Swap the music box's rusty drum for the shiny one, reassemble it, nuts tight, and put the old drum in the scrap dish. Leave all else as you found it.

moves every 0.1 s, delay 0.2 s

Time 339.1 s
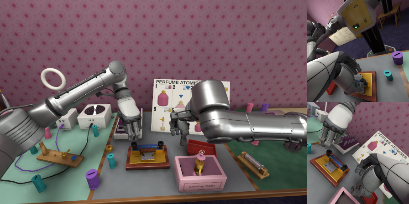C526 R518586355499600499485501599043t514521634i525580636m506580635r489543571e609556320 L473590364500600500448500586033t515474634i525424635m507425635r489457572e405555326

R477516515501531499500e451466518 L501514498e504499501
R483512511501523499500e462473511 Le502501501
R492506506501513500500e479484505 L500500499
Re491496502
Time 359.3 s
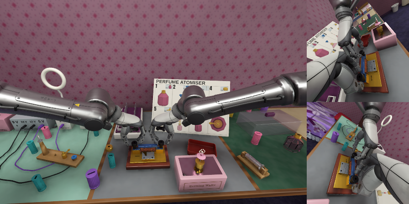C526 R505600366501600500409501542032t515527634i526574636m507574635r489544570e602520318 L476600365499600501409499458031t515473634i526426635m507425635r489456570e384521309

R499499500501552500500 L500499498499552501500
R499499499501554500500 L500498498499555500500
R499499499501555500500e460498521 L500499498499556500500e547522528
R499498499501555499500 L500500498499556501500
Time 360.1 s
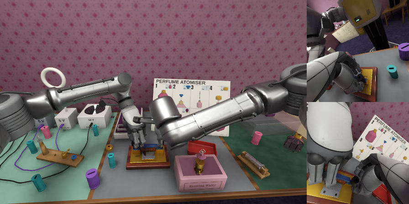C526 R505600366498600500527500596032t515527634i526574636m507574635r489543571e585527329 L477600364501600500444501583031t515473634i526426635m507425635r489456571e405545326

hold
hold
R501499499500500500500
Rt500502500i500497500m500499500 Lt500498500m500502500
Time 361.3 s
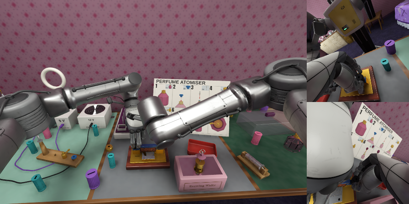C526 R505601366500600500548500588020t515531635i526567636m507567636r489543571e578525330 L477601364500600500463500593021t515470634i526432635m507432635r489456571e411545328

R500499499500491500500t501515496m499494498r500500497e506500498 L501499499500491500500t500494499m500503499r500500497
R500499500500480500500t501515496r500500497 L501499499500480500500t500493498i500503500r500500497
R500499500500464500500t501514496r500500497 L500499499500464500500t500491498m500504499r500500497
R501499500500451500500t501515496r500500497e546507485 L499499499501451500500t500490497i499504499r500500497e457493481
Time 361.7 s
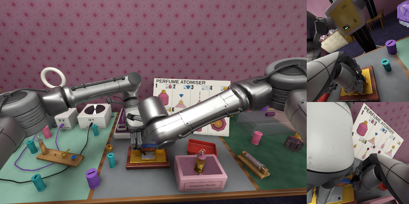C526 R505601365500600500543500590018t516533634i526567635m507567635r489544568e579525330 L477601364500600500458500591019t516468634i525433635m506433635r489456568e410544327

R501499499500444501500t501515496r500501497 L499499498501444499500t500489497i499505498r500499497
R501499499500443501500t501515496i499496499r500501497e543505480 L499499498501444499500t501488497i499506498m500504499r500499497e456481474
R501499499500445501500t501515496r500501497 L499499498500445499500t500488496r500499497
R501500499500448501500t501515496i499495499e517488486 L499499499501447499500t500487497e476465476
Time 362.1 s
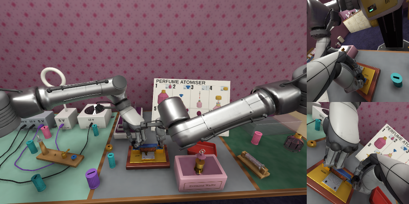C526 R505601366501600499481501598017t516533634i526567634m506566635r489544564e595527324 L477601365498600501413498548018t516467634i525433635m506434634r489456564e394540321

R501500500500455502500t500514496r500501498e502478491 L499499498501455498500t500487496i499507498r500499498e490458480
R501499500500462501500t500514496r500502499 L499499498501462498500t500488497m500504498
R500499501500466501500t500514496e491492502 L500499498501465499500t500488497m500505498r500499499e500479491
R499500501500465500500t500513496e499524510 L500499497501465500500t500488497e493505496
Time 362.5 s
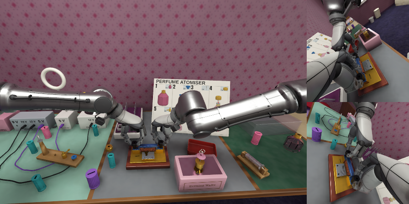C526 R505601366501600500420501560017t516534634i526567635m506567635r489545561e603522318 L476601365499600500403499477017t516467634i526433635m506434635r489455561e384526311

R499499500500462500500t500514496e502549516 L501500498501462500500t500488497
R500499500499459500500t500514496 L501500498501459499500t500489497
R500499499499453500500t500514495 L501499498501453499500t500488497
R499499499499447500500t500514496 L501499499501448500500t500488497
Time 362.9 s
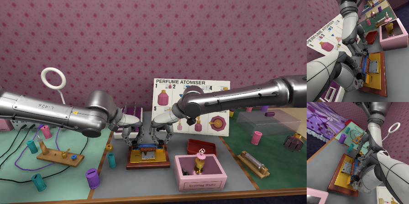C526 R505601366501600501401501512017t516533634i526567635m506567635r489547560e602527321 L476601365499600499427499431017t516466634i526433635m506434635r489454560e383524309

R499499499499444500500t500514496e455528525 L501499499501445500500t500488497e537501524
R500499499499443500500t499514496 L501499499501443500500t500488496
R499499498499443499500t499514496e442510520 L501499499501443501500t500487496m500504498e552494525
R499500498499447499500t499514496e443501516 L501499499501447501500t500487496
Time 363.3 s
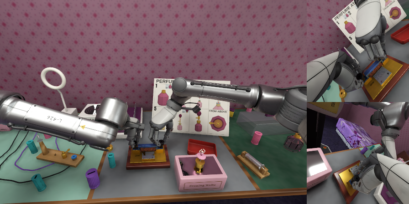C526 R505601366500600501418500443017t516534634i526567635m506567635r489547560e592542329 L476601365500600499491499400017t516467634i526433635m506434635r489454560e390527315

R499499498500466498500t499514496 L501499499501466502500t500487496
R499499498500487498500t499514496 Lt500487496
Rt499514496 L501499499500498501500t500487497
Rt499514496 Lt500487497
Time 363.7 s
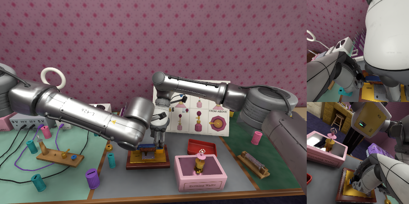C526 R505601366499600500473500404017t516534634i526567635m506567635r489547560e573543335 L476601364501600500556500417017t516467634i526434635m506435634r489454560e407525322

R500499498t499511497i499496499m500495498 Lt500491498i499505499m500503499
R500498498500503500500t500504499i500499499m500498499 L501497500500503501500t500497499i500502500m500501500
R500497498500509500500t500499500i500501500m500501500 L501496500500509500500t500501500i500500499m500499500
R500497498500526499500 L501496500500526500500i500499500
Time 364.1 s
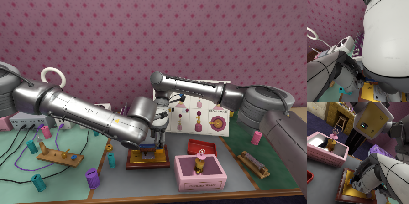C526 R505601366500600500475500403017t516533634i526567635m506567635r489547560e572543335 L476601364500600500558500418017t516467634i526433635m507434634r489454560e408525323

R500498499500544499500i500501500m500501500e537495490 L500497499500544500500t500500499e461504484
R501499498500553500500t500499500i500501500m500501500 L499498498501553500500t500500499i500498500m500500499
R501498498500555501500t500498500i500503500m500503500e548485480 L499499498501555499500t500502500i500497500m500497500e454508477
R501498499501556501500t499494499i500506500m500506500r500499503 L500499499500556499500t499504500i500496500m500495500
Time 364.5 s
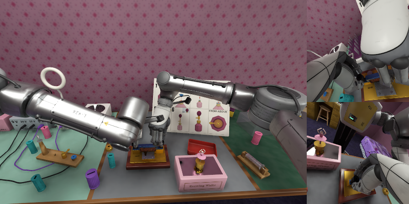C526 R505600366501600500443501418021t515531634i526569635m506568635r489547560e581542333 L477600364499600499526500404021t515469634i526432635m506432635r489454560e399525319

R501498500501555501500i500505500r500499506e535471477 L499499499500555499500
R501499499500548501500t500497500r500499506 L499499499500548499500t500502500i500498500m500497500r500501504
R500499498501541501500m501501500r500499506e510464483 L499499500500541499500i500498500m500498500r500503507e499480491
R500500499501537501500t500501500m501501500r500498505e499459486 L499498501500537499500r500502508
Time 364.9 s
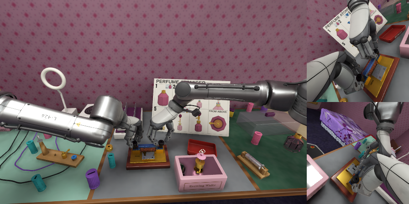C526 R505600366502600500401502483031t515527634i526574635m506573635r489546563e599533324 L477600364499600500450499414028t515472634i526428635m507428635r489454560e383527310

R501499498501535501500t500501500r500498504e499473490 L499497501500535499500r500501506e508491502
R501499496500534501500e509505497 L501498500500534500500r500500504e500521508
R500500497500535501500e514532503 L501500499500535500500i500499500e497544514
R500500500501542501500 L500500500500542500500r500500502
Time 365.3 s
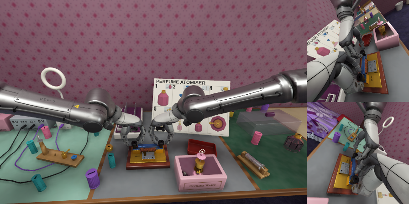C526 R505600366501600500408501538032t515526634i526575635m507575635r489544570e601518318 L476600365499600500411499454030t515473634i526426635m507426635r489456568e384520308

R500499500501550500500 L500500499499550500500
R499498499501554500500 L501499497499555500500
R499499499501555500500 L500499497499556500500
R499499499501555499500e454498522 L500499498499555501500e550518527
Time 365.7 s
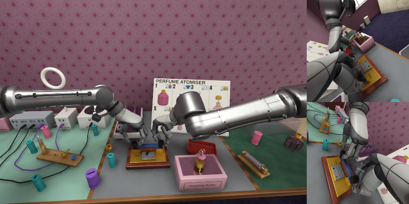C526 R505600366500600499445501584032t515527634i526575635m507575635r489543571e603528320 L476600365500600501401500512031t515473634i526425635m507426635r489456571e386536315

R499499499501554498500 L500500499500554502500e555505525
R500500498501544498500e453488514 L500500499500544502500
R500501498500530498500 L500501499500530502500
R500500498500516499500 L499501499500516502500
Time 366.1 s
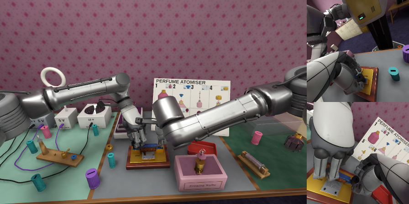C526 R505600366499600500521501598032t515527634i526575635m507575635r489543571e587528328 L477600364501600501438500579031t515473634i526425635m507426635r489456571e403544325

R499499499500506499500
hold
hold
hold
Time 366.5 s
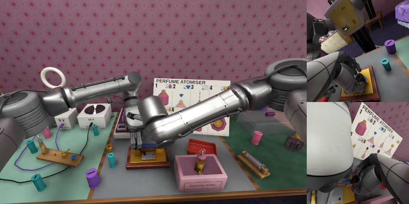C526 R505600366499600500548500588032t515527634i526575635m507575635r489543571e578526330 L477600364501600500463500593031t515473634i526425635m507426635r489456571e411545328

L500499499500501500500
Rt500502500i500498500m500497500 Lt500499500i500502500m500502500
Rt501506500i500495500m500494500 Lt501495501i500505501m500505501
Rt501509500i500492500 Lt501492501i500508501m500508501
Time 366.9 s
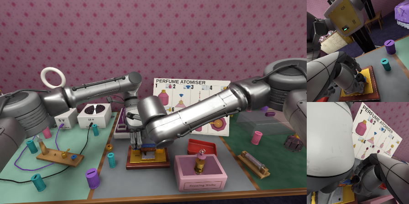C526 R505600366500600500548500588032t515527634i526575635m507575635r489543571e578525330 L477600365500600500464500593031t515473634i526425635m507426635r489456571e412545328

Rt501504500i500496500m500495500 Lt501496500i499505500m500504500
Rt500498500i500496500m500495500 Lt501495500i499506500m500505500
Rt500502499i499500500m500499499 Lt500495499i499503499m500502499r500500499
Rt501509498i499497499m500498498r500500498 Lt501489497i499506498m500505498r500500497
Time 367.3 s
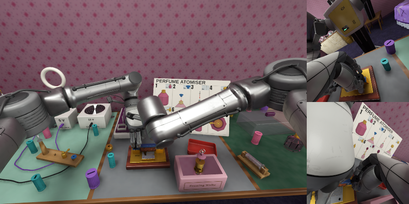C526 R505600366500600500548500588021t515531634i526568635m507568636r489543571e578525330 L477600365500600500464500593020t515468635i526432636m507432636r489456571e412545328

Rt501512498i499497499m499497498r500500497 Lt501485495i499508497m500506497
R500499499500497500500t501510498i500496499r500500497 L500499499500497500500t501488496i499506498r500500497
R501499499500490500500t501510498i500495499m500495499r500500497 L500499499500490500500t501488496r500500497e495496498
R501500499500479500500t500511497r500500497 L500499499500478500500t501488497m500505498r500500497
R501500499500463500500t501513496i499494498m500495498r500500497e535504490 L500499499501462500500t501488497i499506498r500500497
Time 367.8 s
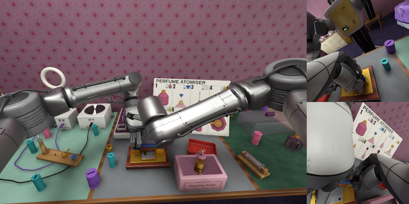C526 R505600366500600500546500589018t516533634i525568635m506568635r489543568e578525330 L477600365500600500463500593017t516467634i526433636m507433635r489456568e411545328

R500500499500450500500t501513496r500500497 L500499499501450500500t501487497i499507498r500499497
R500499499500444501500t501513496r500501497e548507481 L500499499501444499500t501486496m500506498r500499497e453487476
R501500499500443501500t500513496m500495498r500501497 L500499499500444499500t501486496r500499497
R501499499500444501500t500513496 L500499499500445499500t501486496r500499497e467474475
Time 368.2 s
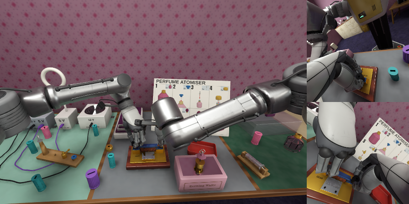C526 R505601366501600500500500600017t516533634i526567635m506567635r490543565e591527326 L477601365499600501423499564017t516467634i526433636m507433635r489456564e399542323

R501500499500448501500t500513496r500501498e515486486 L500499499501448499500t501486496
R500500499500455502500t500512496 L500499499502455499500t501486496r500499499e492457481
R500499500500462501500t500512496r499502499 L500499499501462498500t501486496
R501499501500465501500t500512496e492495503 L500499499500465499500t501486496e499482492
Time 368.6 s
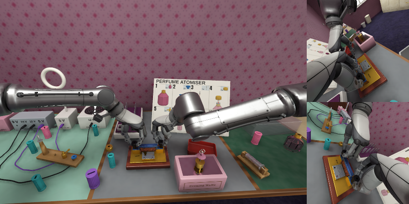C526 R505601366502600500429501570017t516534634i526567635m506567635r489545561e603525319 L476601365498600500401498490017t516467634i526433635m507434635r489454561e385530313

R500500501500464500500t499512497e499526510 L500500498500463499500t501486496e493507498
R499499500500461500500t499512497e501549516 L501500499501461499500t501486496
R500499499499457500500t499512497 L501500499501458499500t501486496m499506497
R500499499499452500500t499513496 L501499499501452500500t501486496
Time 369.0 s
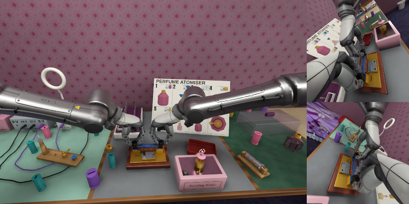C526 R505601366501600501403500524017t516534634i526567635m506567634r489546560e602524320 L476601365499600499420499441017t516466634i526433636m507433635r489454560e384521309

R500499499499446500500t499513496 L501499500501446500500t501486496e526508521
R500500499500444500500t499513496 L501499500501444500500t501486496
R500500498500443499500t499513496e446518523 L501499500500443500500t501486496m500505498e547496525
R500500498500443498500t499513496e442507519 L500499500500443501500t501486496
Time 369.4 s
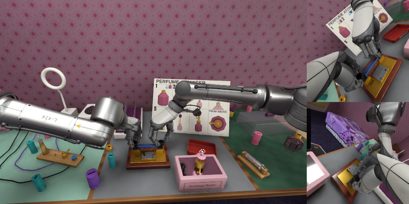C526 R505601366500600501410500457017t516534634i526567635m506567635r489546560e595541327 L477601364500600500475500403017t516467634i526433635m506434635r489454560e387527313

R500499499499450498500t499513496e446501514 L500499500500450502500t501486496
R500499499499471498500t499513496m500496499 L501499499500470502500t501485495i499505498
Rt499513496 Lt501485495
Rt499513496 Lt500485495
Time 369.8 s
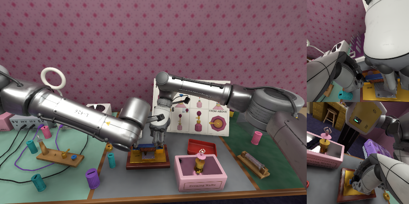C526 R505601366499600500466500406017t516533634i526567635m506567634r489546560e575544335 L476601364501600500550500413017t516467634i526434635m506434635r489454560e405524322

R500499498500499499500t499513496 Lt500486496
Rt499513496 Lt500486496
Rt498513496 Lt500486496
R500499498501501500500t499509498i499496499m500498499 L500498500500501501500t500491498i499504499m500503499
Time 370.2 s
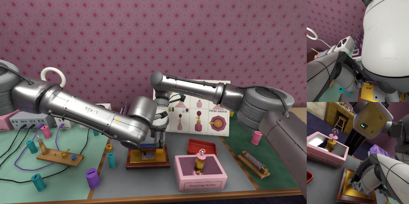C526 R505600366500600500475500403017t516533634i526567635m506567635r489546560e572544335 L477600364500600501558500418017t516467634i526433635m506433635r489454560e408524323

R500498498501504500500t500502500i500499500m500499500 L500497500500503501500t500498500i500501500m500501500
R501497498500512500500t500499500i500501500m500501500 L500496500500511500500t500500499i500499500m500499500
R501497499500530500500e525497494 L500497500499530500500t500500499
R500498499500546500500i500501500m500501500 L499498499499546500500i500498500m500499500
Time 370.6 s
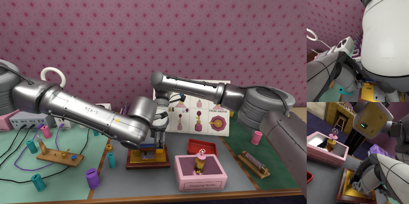C526 R505600366500600500473500404019t516532634i526567635m506567635r489546560e573544335 L477600364500600501556501417018t515468634i526433635m506433635r489454560e408524322

R501498499500554500500t500500499i500501500m500501500e547489483 L499499498500554500500t500499500i500498500m500499500e452508479
R501499499500555500500t500497500i500504500m500504500 L499499498500555500500t500503500i500496500m500496500
R501498499501556501500t499496500m500504500e543478477 L499499499500555500500t499505500i500494500m500494500r500501504
R501499499501554501500t500497500i500503500e533470477 L498500500500553499500r500501506
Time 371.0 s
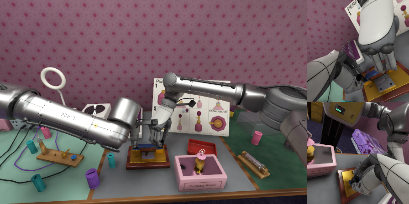C526 R505600366501600500425501434022t515531634i526568635m506568635r489546560e587541331 L477600364499600500503500400022t515469634i526432635m506431635r489454560e393526316

R501499499501547501500i500502500m500503500r500498505 L498499500500548499500t500502500r500501506
R501499499501541501500i500502500r500499506e508462484 L499498500500542499500r500501506e503478493
R501498499501538501500m500502500r501499506 L499498501499538499500r500502505
R501498498501536501500r501499506e503483492 L500498502500536499500e507498505
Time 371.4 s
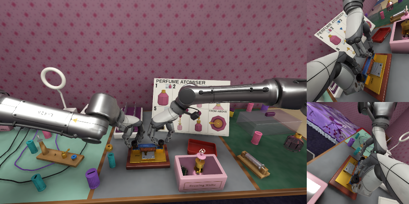C526 R505600366502600500400502502029t515527634i526572635m506572635r489546561e601529322 L477600364498600500434499425032t515474634i526426635m506426635r489455566e382525309

R500500497501535501500e511515499 L501498500500535499500e498532511
R499501498501538501500r500499503e512534505 L501500499500537500500e497550516
R500500500501545501500i500501500 L500500499499545500500
R500498500501552501500 L500499499499552500500
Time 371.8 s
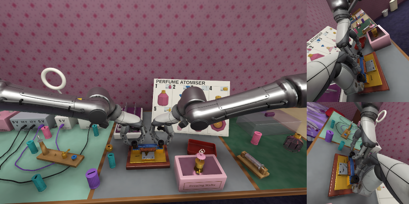C526 R505600366501600499415501553031t515527634i526574635m506574635r490544570e603522318 L476600365499600501405500469032t515474634i526426635m506425635r489457571e384524310

R499498499501555500500r500500501 L500498498499555500500
R499499499501555499500e459499521 L500499498499555501500e546521529
R499499499501555499500 L500500498499556501500
R500499499501551499500e450491518 L501499498500552501500e552507522
